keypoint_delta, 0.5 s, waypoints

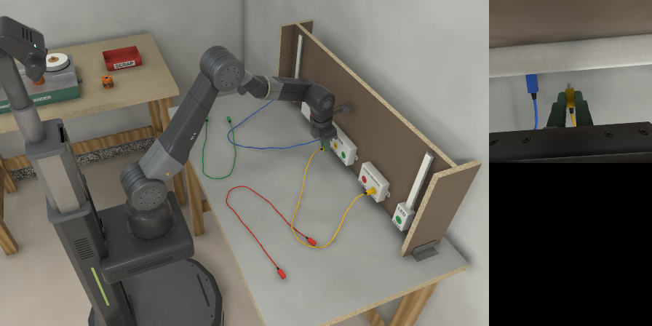R 297 1008 1163, 21 97 8, 37 -1 -93, 12. Base. Camera 1902, 0 68 73, 100 0 0

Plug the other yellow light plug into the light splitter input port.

R503501500506501490497501512 B500500500
